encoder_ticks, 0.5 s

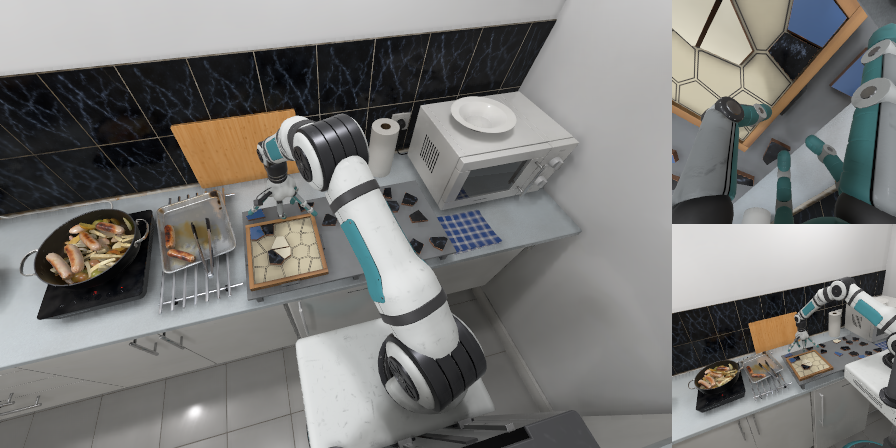R joints -17 53 77 0 50 32, 672 195 124, -1 0 -100, 97 -25 -1, 58, tips 0 -37 147, 113 -36 129, 22 30 147, -21 30 146, -109 -36 132. Torso joints 861. Base. Camera 15 171 898, 57 -14 -81, -24 -97 0
1849,2654,2922,2051,2617,2409,58,0,-37,147,113,-36,129,22,30,147,-21,30,146,-109,-36,132,861,0,0,2048

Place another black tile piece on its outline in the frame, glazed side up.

1909,2695,2867,2048,2631,1934,58,0,-37,146,113,-36,129,21,30,147,-21,30,146,-113,-37,129,861,0,0,2048
